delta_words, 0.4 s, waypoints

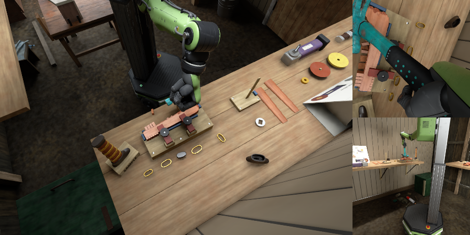R -24 512 282, -75 54 -38, 64 74 -20, 0, tips 37 65 102, 20 35 71, 6 35 70, -9 31 66. Base. Camera 1623, -1 90 43, 100 1 0

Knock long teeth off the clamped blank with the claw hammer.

R right 61 up 1 away 42 tipnear 7 cw 18 tipright 12t498506497i502508483m502506484r499511480 B500500500
